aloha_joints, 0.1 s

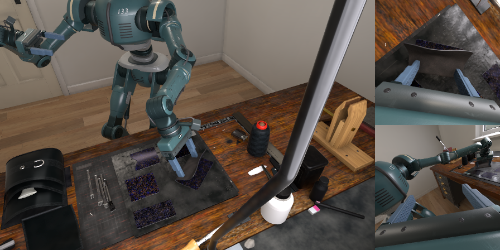R joints 47 32 -19 101 -53 89 -41, 393 -88 259, -34 93 -17, 94 33 -10, 110. L joints 75 38 -58 36 -138 88 76, 607 538 38, 5 40 -91, 99 -13 0, 80. Torso joints 347. Camera 1104 742 649, -71 -28 -64, -36 93 -2
[1.318, 0.658, -1.012, 0.622, -2.416, 1.533, 1.328, 0.73, 0.815, 0.554, -0.339, 1.772, -0.923, 1.546, -0.716, 1.00, 0.347]

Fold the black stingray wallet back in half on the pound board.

[1.296, 0.642, -1.015, 0.581, -2.416, 1.488, 1.325, 0.80, 0.816, 0.552, -0.341, 1.769, -0.924, 1.546, -0.717, 1.00, 0.347]
